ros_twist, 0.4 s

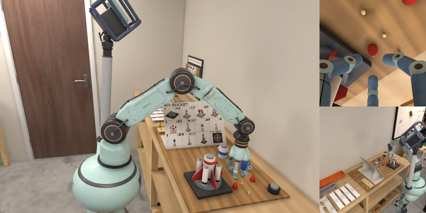R 540 -186 951, -3 -8 -100, 28 -96 7, 38, tips 0 -27 146, 23 14 147, -23 14 146. Base. Camera -32 -922 1595, 23 91 -34, 97 -23 2

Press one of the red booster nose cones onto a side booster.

twist: {linear: {x: 0.004, y: -0.003, z: -0.036}, angular: {x: 0.00, y: 0.00, z: 0.04}}
gripper: {position: 0.038}
thumb: {thumb_x: 0.000, thumb_y: 0.000, thumb_z: 0.000}
index: {index_x: 0.000, index_y: 0.000, index_z: 0.000}
middle: {middle_x: 0.000, middle_y: 0.000, middle_z: 0.000}
cmd_vel: {linear: {x: 0.000, y: 0.000}, angular: {z: 0.000}}
